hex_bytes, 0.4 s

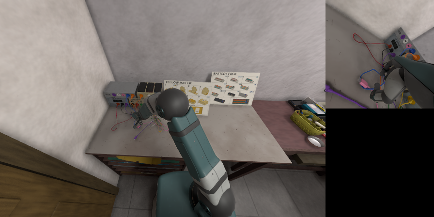R -191 706 506, 6 99 9, -71 -2 71, 15, tips 18 26 106, 18 68 108, 6 44 74. Base. Camera 757, 0 74 68, 100 0 0

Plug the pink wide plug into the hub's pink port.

8127C782480682B839D98800800800800800800800800800800800800
